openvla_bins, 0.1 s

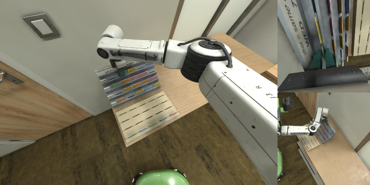R -106 -123 586, 0 47 88, 44 79 -43, 16. Base. Head -4 62. Camera 596, 0 -47 -88

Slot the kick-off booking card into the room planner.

128 128 128 128 128 128 43 128 128 128 128 128
